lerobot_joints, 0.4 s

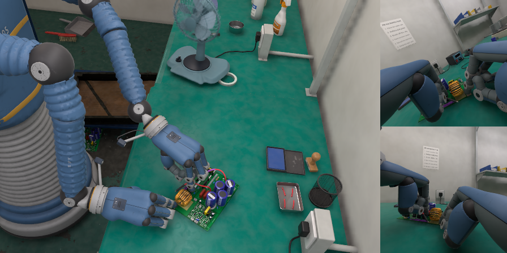R joints 92 1 -19 93 -4 82 51, 796 -389 18, 70 32 -64, 71 -43 56, 0, tips 37 70 129, 32 76 198, 11 70 120, -19 64 107. L joints 83 -19 44 45 16 26 -59, 856 -312 38, 38 -26 -89, -80 40 -46, 0, tips 37 -70 129, 32 -77 199, 11 -70 120, -19 -65 106. Torso joints 276. Camera 878 -925 1007, -5 67 -74, 99 12 5
{"right_j1.pos": 91.7, "right_j2.pos": 0.5, "right_j3.pos": -18.7, "right_j4.pos": 92.7, "right_j5.pos": -4.3, "right_j6.pos": 82.1, "right_j7.pos": 51.0, "right_grip.pos": 0, "right_thumb_x.pos": 37.2, "right_thumb_y.pos": 69.9, "right_thumb_z.pos": 128.8, "right_index_x.pos": 31.7, "right_index_y.pos": 76.4, "right_index_z.pos": 198.3, "right_middle_x.pos": 10.7, "right_middle_y.pos": 70.1, "right_middle_z.pos": 119.7, "right_ring_x.pos": -18.8, "right_ring_y.pos": 64.3, "right_ring_z.pos": 107.2, "left_j1.pos": 83.1, "left_j2.pos": -18.9, "left_j3.pos": 44.0, "left_j4.pos": 45.3, "left_j5.pos": 15.8, "left_j6.pos": 25.8, "left_j7.pos": -58.7, "left_grip.pos": 0, "left_thumb_x.pos": 36.5, "left_thumb_y.pos": -69.9, "left_thumb_z.pos": 128.8, "left_index_x.pos": 31.7, "left_index_y.pos": -77.2, "left_index_z.pos": 198.5, "left_middle_x.pos": 10.6, "left_middle_y.pos": -70.0, "left_middle_z.pos": 119.5, "left_ring_x.pos": -18.5, "left_ring_y.pos": -64.7, "left_ring_z.pos": 106.4, "t1.pos": 276.0}

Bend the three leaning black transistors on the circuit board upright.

{"right_j1.pos": 91.5, "right_j2.pos": 0.5, "right_j3.pos": -18.6, "right_j4.pos": 92.4, "right_j5.pos": -4.3, "right_j6.pos": 81.6, "right_j7.pos": 50.9, "right_grip.pos": 0, "right_thumb_x.pos": 38.2, "right_thumb_y.pos": 70.4, "right_thumb_z.pos": 128.7, "right_index_x.pos": 31.7, "right_index_y.pos": 77.4, "right_index_z.pos": 198.3, "right_middle_x.pos": 10.7, "right_middle_y.pos": 70.1, "right_middle_z.pos": 119.6, "right_ring_x.pos": -18.9, "right_ring_y.pos": 64.3, "right_ring_z.pos": 107.1, "left_j1.pos": 84.2, "left_j2.pos": -19.8, "left_j3.pos": 43.2, "left_j4.pos": 44.0, "left_j5.pos": 18.8, "left_j6.pos": 24.4, "left_j7.pos": -60.2, "left_grip.pos": 0, "left_thumb_x.pos": 36.6, "left_thumb_y.pos": -70.2, "left_thumb_z.pos": 128.5, "left_index_x.pos": 32.0, "left_index_y.pos": -74.0, "left_index_z.pos": 197.8, "left_middle_x.pos": 10.6, "left_middle_y.pos": -70.0, "left_middle_z.pos": 119.4, "left_ring_x.pos": -18.5, "left_ring_y.pos": -64.7, "left_ring_z.pos": 106.3, "t1.pos": 275.8}
